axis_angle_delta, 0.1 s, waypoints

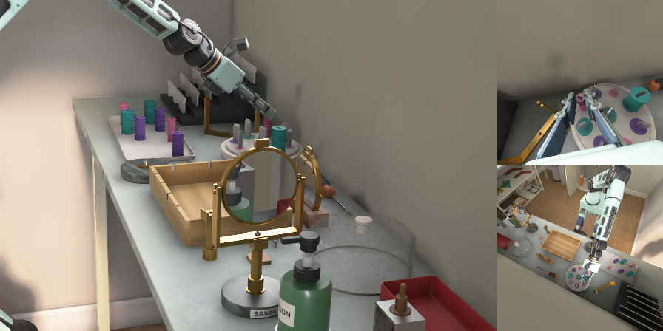R 752 275 114, 75 8 -66, 12 -99 1, 20. Base. Camera 190 -1550 678, 26 90 -35, 96 -26 3

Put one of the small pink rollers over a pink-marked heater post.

position: 0.0 0.0 -0.3; rotation: 0.00 -0.01 1.00 0.5; gripper: 2.7
base: 0.0 0.0 0.0
